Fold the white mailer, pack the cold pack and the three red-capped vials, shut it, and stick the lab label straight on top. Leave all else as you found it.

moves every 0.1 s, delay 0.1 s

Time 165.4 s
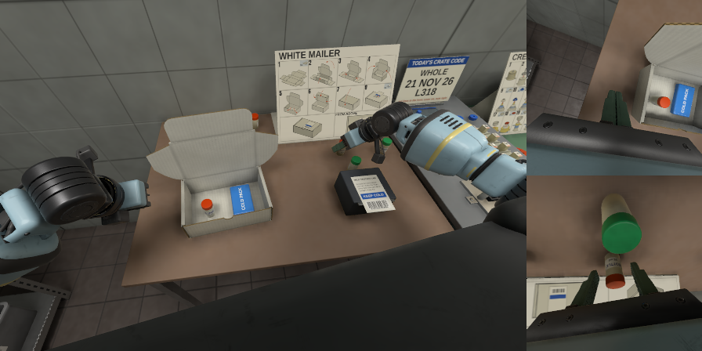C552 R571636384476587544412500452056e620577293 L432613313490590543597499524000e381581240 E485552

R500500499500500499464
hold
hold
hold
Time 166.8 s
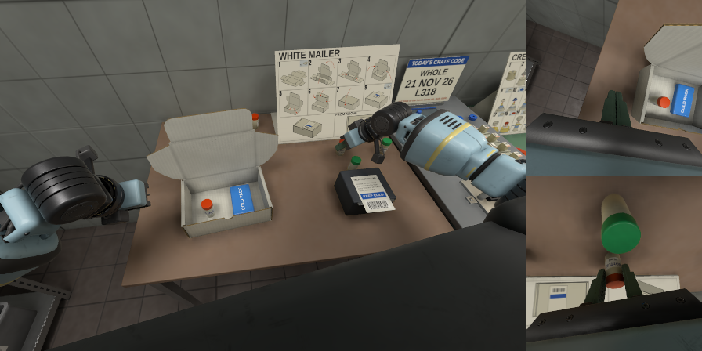C552 R570634383476587544412500452028e620577292 L432613313490590543597500524000e381581240 E485552

R471470479
R462478473
R458482471
R457482470500500501500
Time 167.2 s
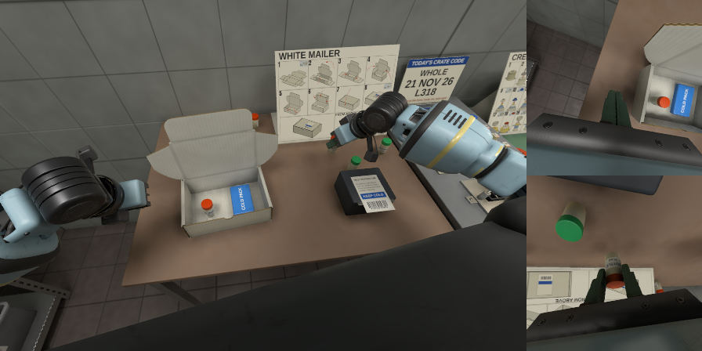C552 R555623372477587544412501452028e621575293 L432613313490590543597500524000e381581240 E485552

R458483470
R457483471500500500500
R456485473e481505513
R455487475e476505515
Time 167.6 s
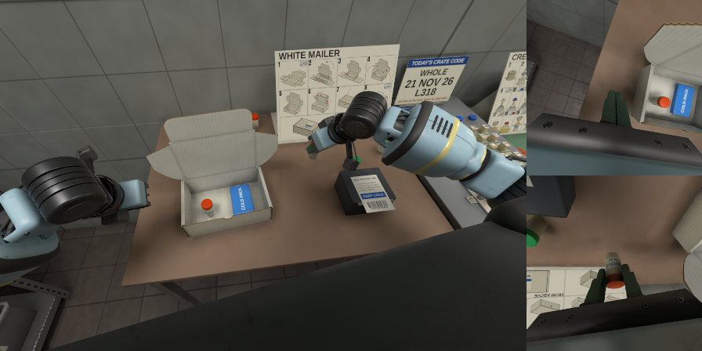C552 R536615360476587544412501452028e615578296 L432613313490590543597500524000e381581241 E485552

R453489477e471508516
R452492478e465510517
R451495481e461510516
R449496483
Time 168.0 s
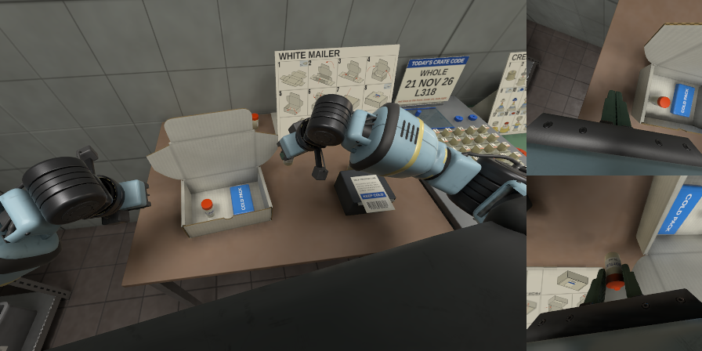C552 R516612350476587544412501452028e600582304 L432613313490590543597500524000e381581240 E485552

R448498486
R447500487
R446500487
R447500488e451501507
